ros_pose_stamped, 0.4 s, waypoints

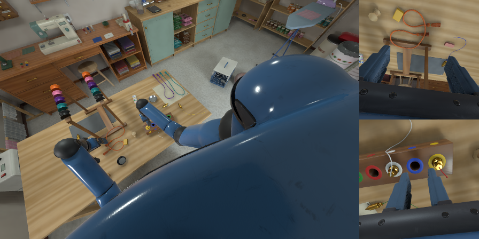R 550 -102 122, 0 0 -100, 7 100 0, 31. L 496 230 284, 35 0 -94, 0 100 0, 94. Camera 82 -38 937, 38 -28 -88, -59 -81 0
right_pose: {position: {x: 0.5500, y: -0.1022, z: 0.1220}, orientation: {x: 0.035, y: 0.999, z: -0.001, w: 0.001}}
right_gripper: {position: 0.0312}
left_pose: {position: {x: 0.4960, y: 0.2300, z: 0.2837}, orientation: {x: 0.002, y: 0.985, z: 0.000, w: 0.175}}
left_gripper: {position: 0.0940}

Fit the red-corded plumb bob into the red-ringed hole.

right_pose: {position: {x: 0.5542, y: -0.0632, z: 0.1240}, orientation: {x: 0.035, y: 0.999, z: 0.000, w: 0.001}}
left_pose: {position: {x: 0.4960, y: 0.2301, z: 0.2837}, orientation: {x: 0.002, y: 0.985, z: 0.000, w: 0.175}}
